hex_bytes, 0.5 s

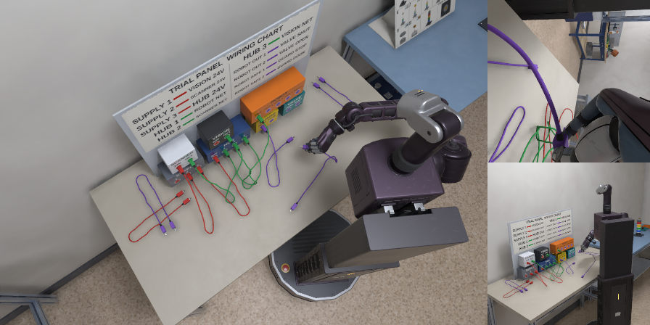R 232 1153 539, -72 68 14, -20 -1 -98, 3, tips 12 28 105, 13 49 106, 6 38 53, -8 34 48, -18 34 44. Base. Camera 1322, -1 92 38, 100 1 0

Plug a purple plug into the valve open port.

A13379922B487CEB18FF88058147F68008008008008008008008008007FC80C7F3800800800
